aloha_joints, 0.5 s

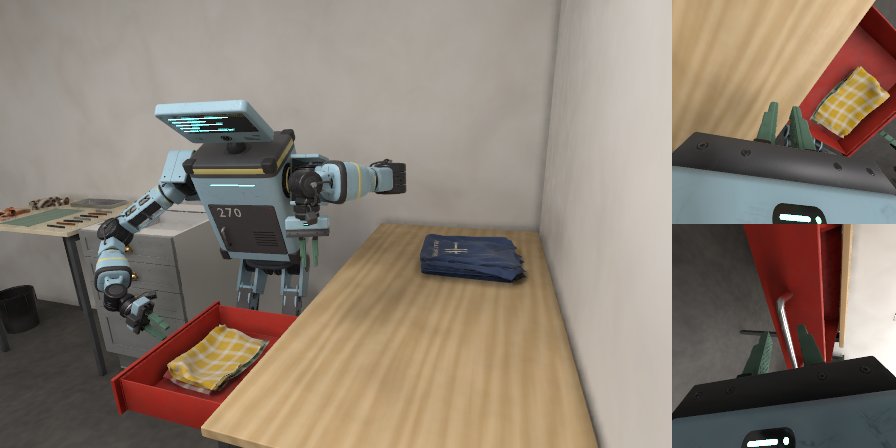R joints 61 51 -74 90 135 -37 -7, 445 -146 760, 11 88 -45, 4 45 89, 36. L joints 128 70 -96 112 93 -92 -124, 455 375 1035, 9 2 -100, 24 -97 0, 18. Torso joints 441. Base. Camera 1434 734 1448, -92 -26 -29, -26 96 -5
[2.229, 1.225, -1.678, 1.962, 1.630, -1.611, -2.170, 0.16, 1.063, 0.890, -1.298, 1.570, 2.349, -0.642, -0.126, 0.33, 0.441, 0.000, 0.000, 0.000]

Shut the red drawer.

[2.229, 1.224, -1.679, 1.962, 1.630, -1.611, -2.169, 0.16, 1.063, 0.819, -1.313, 1.533, 2.314, -0.610, -0.106, 0.33, 0.441, 0.000, 0.000, 0.000]
